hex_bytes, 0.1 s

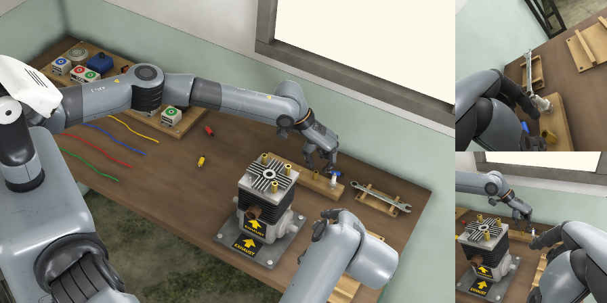R 195 940 683, -48 83 30, 54 0 84, 71, tips 16 -13 122, 29 105 124, 6 44 75, -13 40 66. L 266 1144 1069, 0 100 0, -97 0 25, 11, tips 17 -27 124, 25 -65 125, 6 -43 75, -13 -40 66. Base. Camera 1219, 1 72 70, 100 -2 0

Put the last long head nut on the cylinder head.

8008008008008008004378008008008008008008008008008008008007F18008767FF80081CE49800800800800800800800800800800800800800800800
